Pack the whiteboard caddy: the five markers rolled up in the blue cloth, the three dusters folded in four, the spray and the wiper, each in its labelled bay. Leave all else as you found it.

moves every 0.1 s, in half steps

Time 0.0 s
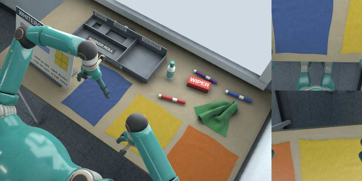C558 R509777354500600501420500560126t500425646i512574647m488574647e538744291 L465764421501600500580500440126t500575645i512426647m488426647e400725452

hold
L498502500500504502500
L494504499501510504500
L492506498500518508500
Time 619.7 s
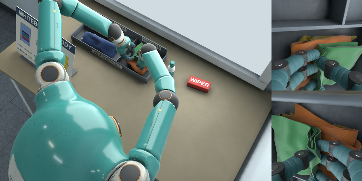C558 R521802482494590544448535422000t500492645i512507645m488505648e536735384 L505801492535592517552465578000t500508645i512496646m488496646e424704480

R499502498 L498502500
hold
hold
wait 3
L498502500
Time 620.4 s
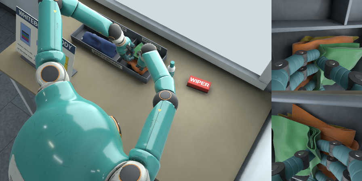C558 R521802481493590543448534422000t500492645i512507645m488505648e536735384 L504801492535592517552466578000t500508645i512496646m488496646e424704480

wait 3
R500500500
Li500519490
Rt500508496i500497498m500491495 Lt500480488i500514492m500514492
Rt500500499i500502500m500501498 Lt500494495i500502497m500502497
Rt500494500i500507501m500508499 Lt500506500i500491500m500491500
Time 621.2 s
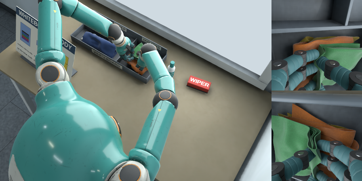C558 R521802481494590543448534422000t500491645i512509645m488507647e536735384 L504801492535592517552466578000t500508644i512495645m488495645e424704480

Rt500492500i500507501m500509499 Lt500508501i500489501m500489501
Rt500493501i500506501m500509500 Lt500509502i500489502m500489502
Ri500503501m500505500 Lt500505501i500494501m500495501
Rt500499500i500501500m500502500 Lt500501500i500498500
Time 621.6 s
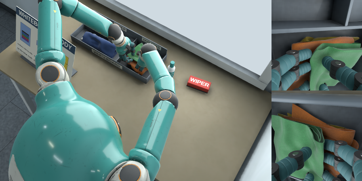C558 R521802481494590543448534422015t500484645i512515646m488515647e536735384 L504801492535592517552466578014t500516645i512485647m488484647e424704480

hold
Li500501500
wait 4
R499500498498500501500 L498500500497500503500
R497500495493500504500 L495498497492500506500e496506501
R494498490487500509500 L493498494490500508500
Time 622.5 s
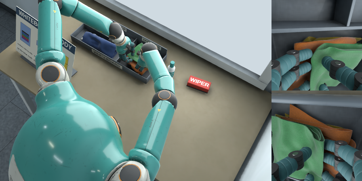C558 R521802480491591540447530420015t500484645i512515646m488515647e535735385 L503801492532594514553471579014t500516645i512485647m488484647e423704480

R492496490487502511500 L492498492487500509500
R493494488487502509500 L492494490487500509500
R491496487488500507500 L491496487487500509500
R491494487488500505500 L491494487490500508500
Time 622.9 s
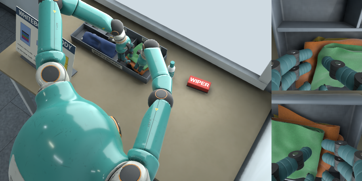C558 R519801478485594531445518418015t500484645i512515646m488515647e531735386 L501801489525597505555482582014t500516645i512485647m488484647e424704480

R491492485491500504500 L491492487492500506500
R491490485491500504500 L490490489493500504500
R493490486491500504500 L490490489493500504500
R493486488493500502500 L490488491495500505500
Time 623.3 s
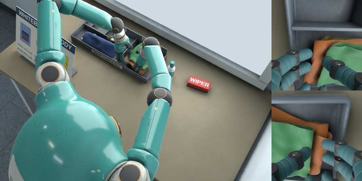C558 R517799474482595525445511417015t500484645i512515646m488515647e530734386 L499798486522598499555488582014t500516645i512485647m488484647e423704479

R495484486496500501500 L490484491495500505500
R497480487496502499500e515478498 L490480491
R497474487494502499500 L488476491500500502500
R497466487495500497500 L487468493499500504500
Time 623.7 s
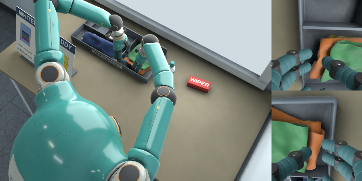C558 R516794471483596522444509417015t500484645i512515646m488515647e533730386 L496793484520598498555491583014t500516645i512485647m488484647e420702479

R500462484497502497500 L489464495501502504500
R504454484497502495500 L489456495
R506450485495502495500 L488450497501500502500
R503456486 L490458500501500502500
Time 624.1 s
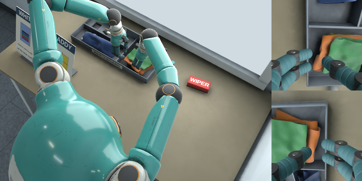C558 R516783468487597520443509418015t500484645i512515646m488515647e537723384 L494784484518598499556491582014t500516645i512485647m488484647e415700477

R502468490499500498500 L492468500
R503482495499500498500 L498482500
L500494500
hold
hold
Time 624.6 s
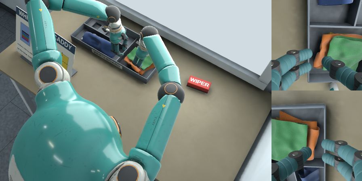C558 R517780467488597519444509418015t500484645i512515646m488515647e539720384 L493780483517598499556491582014t500516645i512485647m488484647e413700476

B501500500
B510501500
B523502500
B533502500
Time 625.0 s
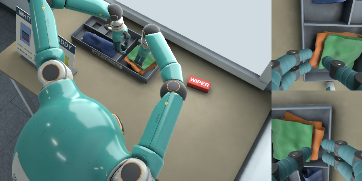C558 R521780471488597519444509418015t500484645i512515646m488515647e542720387 L497780487518598499556491582014t500516645i512485647m488484647e416700479

B532502500
B519501500
hold
hold
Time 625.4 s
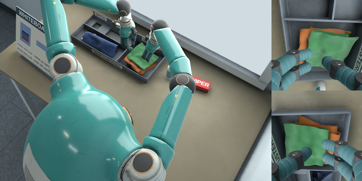C558 R527780476488597519444509418015t500484645i512515646m488515647e549720393 L503780493517599499556491582014t500516645i512485647m488484647e423700485

hold
hold
hold
R500500500
